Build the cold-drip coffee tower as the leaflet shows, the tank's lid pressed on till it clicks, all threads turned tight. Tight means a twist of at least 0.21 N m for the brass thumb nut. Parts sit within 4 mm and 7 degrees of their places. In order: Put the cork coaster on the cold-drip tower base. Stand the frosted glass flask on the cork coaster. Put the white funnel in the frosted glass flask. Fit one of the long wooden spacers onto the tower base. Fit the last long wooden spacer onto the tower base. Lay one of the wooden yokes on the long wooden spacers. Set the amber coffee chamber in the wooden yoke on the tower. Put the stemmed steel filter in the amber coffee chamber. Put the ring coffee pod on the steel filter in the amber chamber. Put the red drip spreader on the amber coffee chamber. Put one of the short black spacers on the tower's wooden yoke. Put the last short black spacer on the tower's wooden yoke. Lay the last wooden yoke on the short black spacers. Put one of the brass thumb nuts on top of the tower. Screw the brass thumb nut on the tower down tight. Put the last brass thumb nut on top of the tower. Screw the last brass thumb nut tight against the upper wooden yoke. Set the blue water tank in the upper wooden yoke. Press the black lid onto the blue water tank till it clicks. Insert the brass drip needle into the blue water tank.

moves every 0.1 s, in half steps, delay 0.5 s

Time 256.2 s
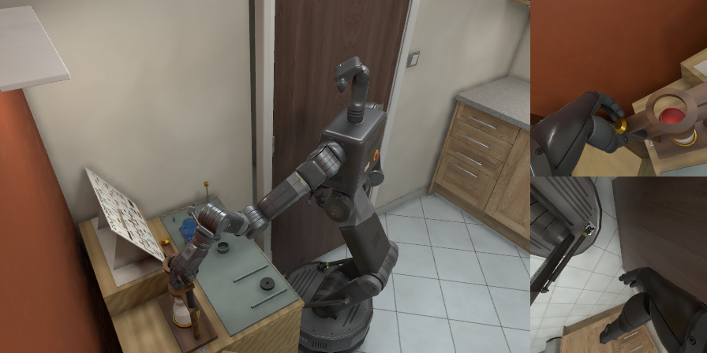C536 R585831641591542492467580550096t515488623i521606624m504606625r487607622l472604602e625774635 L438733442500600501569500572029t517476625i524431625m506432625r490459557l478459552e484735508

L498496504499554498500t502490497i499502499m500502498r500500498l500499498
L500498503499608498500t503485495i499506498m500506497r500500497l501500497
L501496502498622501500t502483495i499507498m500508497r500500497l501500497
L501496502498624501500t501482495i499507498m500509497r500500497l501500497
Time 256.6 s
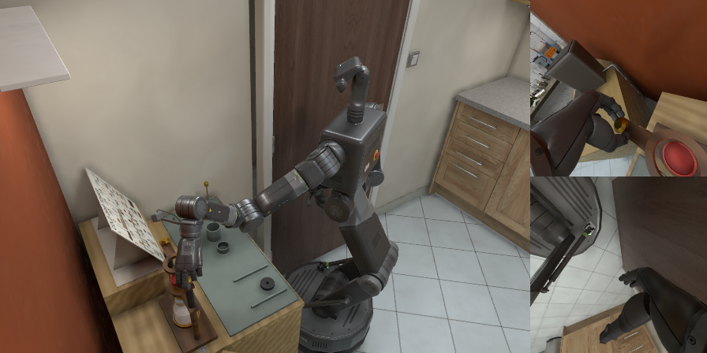C536 R585831641591542492467580550096t515488623i521606624m504606625r487607622l472604602e625774635 L438733441499600501492499600027t515474625i524433625m506432625r490460565l479462559e479731513

L501496502498626501500i499508498r500500497
L500496500498626501500t500481494r500500497l500500498
L500496500500626500500r500500497l500500498
L498496501500624500500t500481494l500499498
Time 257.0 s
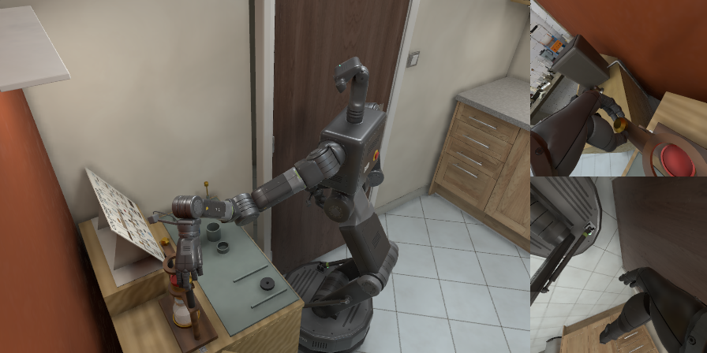C536 R585831641591542492467580550096t515488623i521606624m504606625r487607622l472604602e625775635 L438733442500600501505499600023t515472624i523434625m506433625r490460564l479461558e477730517

L498496501501622502500t500482494i499506498r500499497l500499498
L498496501501600502500
L498496501501576502500t498482495m500506498l500499498
L500496503500562500500
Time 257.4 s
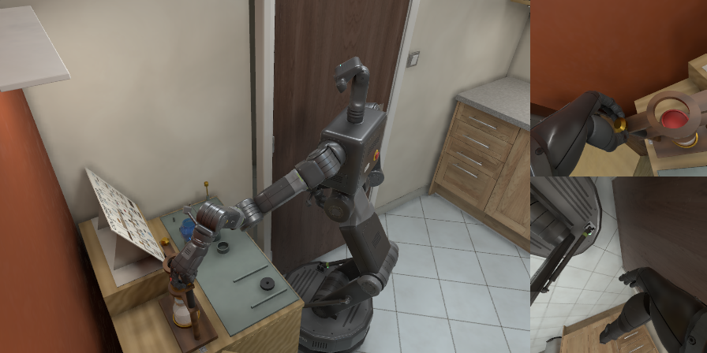C536 R585831641591542492467580550096t515488623i521606624m504606625r487607622l472604602e625775635 L438733442500600500577500563022t516472624i523435625m506434624r490460561l479461555e480731512

L498496504500558500500r500499499l500499499e533468442
L498496501500542500500e537478444
L498496501502522499500r499498499
Lt497484495l500499500
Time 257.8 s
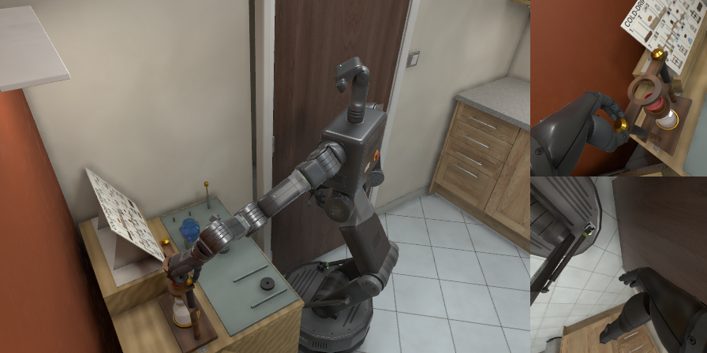C536 R585831641590542492467580550096t515488623i521606624m504606625r487607622l472604602e625775635 L438733441500600500600500491022t517472624i523435625m506435624r490459557l479460553e484723498

hold
Lt496485495m500506498
L498496504500488500500t497489497i500504499m500504499
L497496502500448500500t499497500i500501500m500501500
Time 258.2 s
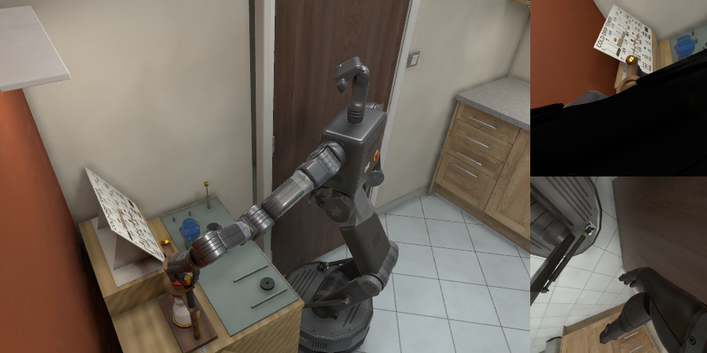C536 R585831641591542492467580550096t515488623i521606624m504606625r487607622l472604602e624774635 L438733441500600499589500455022t517472624i523435625m506434625r490458556l478459551e489718488

L497496502500406500500t501500500i500499500m500499500
L498498504502380499500t501501500i499498500m500498500
L499500506502374499500t502501500i500498500m500497500
L500500507502374499500i500498500
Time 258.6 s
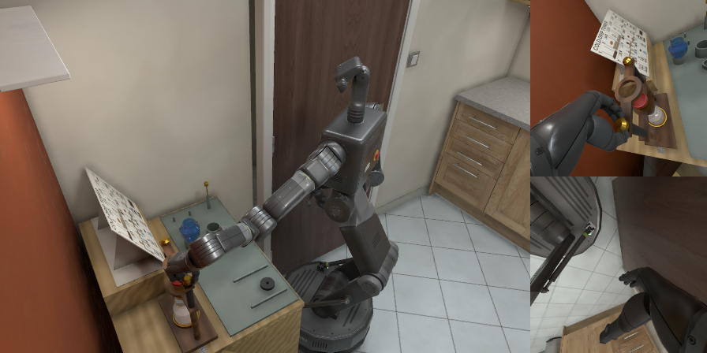C536 R585831641591542492467580550096t515488623i521606624m504606625r487607622l472604602e624774635 L438733441500600500588500452023t516472624i523435625m506434625r490457556l478458551e490718487

L499498506500374500500t501500499i500499500
L500498503500374500500i500501500
L500498503500372500500t500501500i500501500r500501501l500501501
L500498503500372497500t500501500
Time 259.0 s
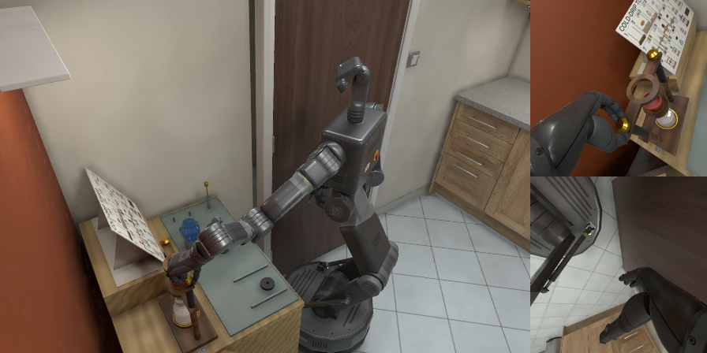C536 R585831641591542492467580550096t515488623i521606624m504606625r487607622l472604602e624774635 L438733441500600500600500500027t515475625i524433625m506433625r490457556l478458551e487727496

L498498504500372497500t499497500i500501500m500503500r500502510l501503508
L500498503499372498500t499495500i500503500m500504500e462444520
L500496503497394500500m500504500e457432529
L501496504497476500500t500497499i500499500m500501499
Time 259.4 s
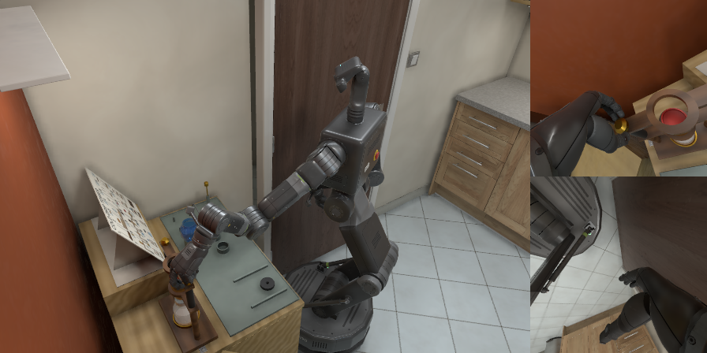C536 R585831641591542492467580550096t515488623i521606624m504606625r487607622l472604602e625774635 L438733441499600500568500573029t516476624i524432625m506431625r490457556l478458551e484735508

L499498506499562498500t502489497i499502499m500503498r500500498l501499499
L501498504499612498500t503483495i499507498m500508497r500500497l501500497
L501496502500624500500t501488497i499506499m500506498l501500497
L500496500498624501500t500488497i499507499m500507498r500500497l501500497
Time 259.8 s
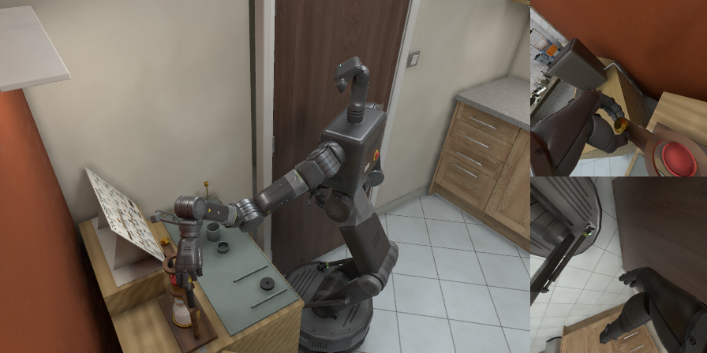C536 R585831641591542492467580550096t515488623i521606624m504606625r487607622l472604602e625774635 L438733441499600501489499599026t515474624i524434625m506433625r490460564l478461558e479730513

L498496501498624501500t500485496i499507498m500507497r500500497
L500496503498624501500t500483495i499508498m500508497l500500498
L500496503500626500500i499507498r500499497l500500498
L498496501500626500500m500507498l500500498
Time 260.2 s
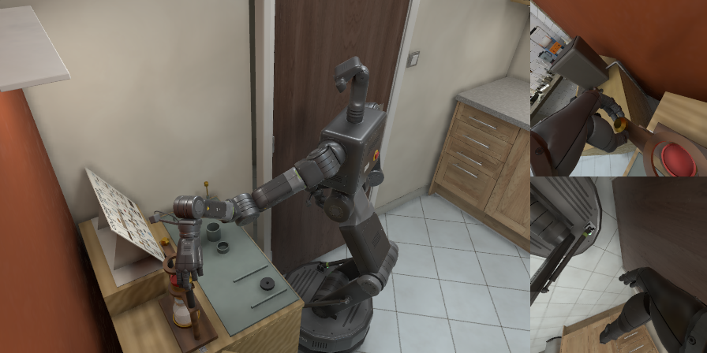C536 R585832641591542492467580550096t515488623i521606624m504606625r487607622l472604602e625774635 L438733442500600501507499600023t516472624i523434625m506434625r490459564l479461558e477730517

L500496503500620500500i499506498r500499497l500499498
L500496503501596502500
L500496503501572502500
L500496503500558500500t499484495m499506497r500499498l500499499
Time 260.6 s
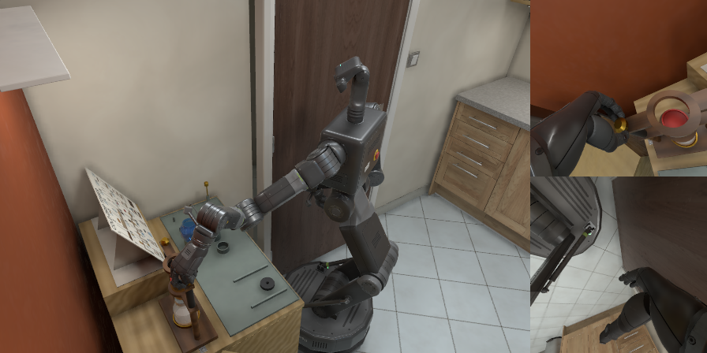C536 R585831641591542492467580550096t515488623i521606624m504606625r487607622l472604602e625774635 L438733442500600500578500562022t516472624i523435625m506435624r490460561l479461555e480731512

L498496504500554500500e529470447
L498496504500518500500t499492498i500503499m500503499r500500499e529500462
L500496503500454500500t500499500i500499500m501500500r500501501l500501501
L500496503500400500500t500501500m501499500
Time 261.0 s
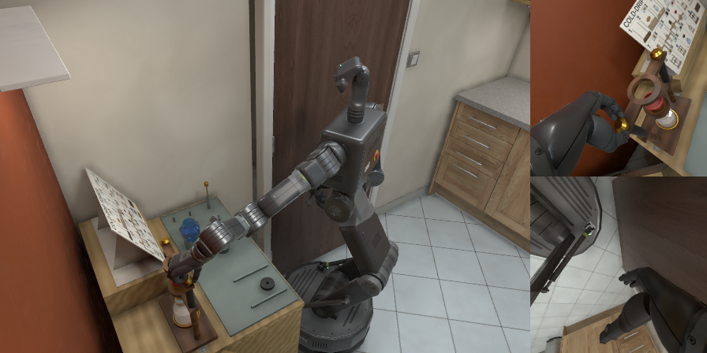C536 R585831641591542492467580550096t515488623i521606624m504606625r487607622l472604602e625774635 L438733441500600500599500490022t517472624i523435625m506435625r490458558l478460552e484723497

L499498506502378499500t500502500i499499500m500498500
L499498506502374499500t501501500i500498500m500498500
L499500506502374499500
L500500503499372498500i500499500m500499500
